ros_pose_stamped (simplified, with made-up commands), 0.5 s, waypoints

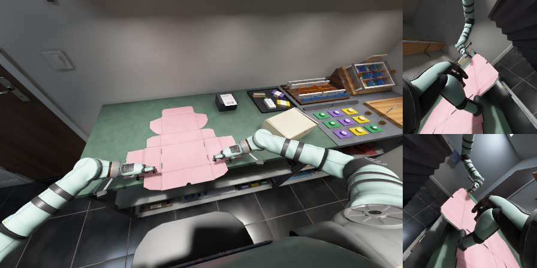R 365 -160 44, 2 45 -89, 2 89 45, 32, tips 15 7 91, 13 68 91, 6 37 62. L 363 144 42, 2 -45 -89, -3 89 -45, 32, tips 15 -8 91, 13 -68 91, 5 -37 62. Base. Head -11 47. Camera 97 -16 591, 63 -13 -77, -20 -98 1
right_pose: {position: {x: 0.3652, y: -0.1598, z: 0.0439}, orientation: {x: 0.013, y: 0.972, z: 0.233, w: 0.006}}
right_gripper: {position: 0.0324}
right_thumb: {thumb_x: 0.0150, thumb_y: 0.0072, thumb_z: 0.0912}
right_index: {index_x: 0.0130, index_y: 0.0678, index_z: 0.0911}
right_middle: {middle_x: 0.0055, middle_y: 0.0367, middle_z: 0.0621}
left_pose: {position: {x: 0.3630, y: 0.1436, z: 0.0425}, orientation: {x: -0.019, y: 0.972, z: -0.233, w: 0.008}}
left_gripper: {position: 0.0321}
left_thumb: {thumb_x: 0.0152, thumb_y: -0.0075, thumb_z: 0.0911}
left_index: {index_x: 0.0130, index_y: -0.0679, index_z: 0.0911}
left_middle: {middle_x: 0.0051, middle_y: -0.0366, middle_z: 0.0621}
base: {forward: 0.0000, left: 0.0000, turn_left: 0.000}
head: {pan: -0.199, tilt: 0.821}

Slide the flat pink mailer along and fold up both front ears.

right_pose: {position: {x: 0.3655, y: -0.1026, z: 0.0672}, orientation: {x: 0.015, y: 0.957, z: 0.289, w: 0.006}}
right_gripper: {position: 0.0128}
right_thumb: {thumb_x: 0.0133, thumb_y: 0.0222, thumb_z: 0.0895}
right_index: {index_x: 0.0148, index_y: 0.0571, index_z: 0.0901}
right_middle: {middle_x: 0.0055, middle_y: 0.0367, middle_z: 0.0569}
left_pose: {position: {x: 0.3649, y: 0.0859, z: 0.0670}, orientation: {x: -0.019, y: 0.957, z: -0.291, w: 0.007}}
left_gripper: {position: 0.0160}
left_thumb: {thumb_x: 0.0135, thumb_y: -0.0202, thumb_z: 0.0894}
left_index: {index_x: 0.0140, index_y: -0.0591, index_z: 0.0896}
left_middle: {middle_x: 0.0051, middle_y: -0.0366, middle_z: 0.0574}
base: {forward: 0.0001, left: 0.0003, turn_left: 0.000}
head: {pan: -0.199, tilt: 0.820}
